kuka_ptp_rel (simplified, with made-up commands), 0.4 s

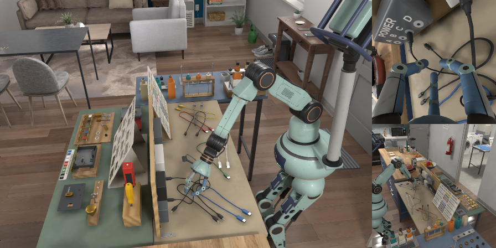R joints -16 39 105 132 20 29, 596 256 919, 56 46 -69, -54 -44 -72, 27, tips 0 -21 146, 19 10 147, -18 11 146. Torso joints 293. Base. Camera 706 1237 1965, -9 -82 -57, -99 12 -2

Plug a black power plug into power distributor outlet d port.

PTP_REL {A1 0.32, A2 2.59, A3 -3.31, A4 -3.89, A5 0.02, A6 2.94}
GRIP(19.7)
SET_thumb({thumb_x 0.0, thumb_y 4.7, thumb_z -0.8})
SET_index({index_x -6.2, index_y -3.0, index_z -2.1})
SET_middle({middle_x 3.9, middle_y -3.0, middle_z -1.0})
